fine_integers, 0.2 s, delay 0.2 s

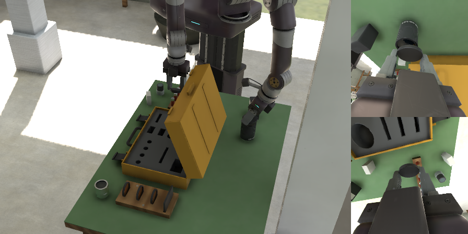R 305 105 137, 0 -1 -100, 33 -94 1, 44. L 246 413 113, 5 -40 -92, 99 11 0, 55. Base. Camera 1405 1031 1177, -59 -50 -64, -65 76 0
30538,10474,13693,30893,5242,-61,4413,24622,41259,11343,18726,20915,-3858,5522,0,0,0

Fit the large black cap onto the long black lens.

30583,10459,13707,30895,5244,-56,3719,23669,40763,10831,18605,20962,-3891,4732,-11,13,1
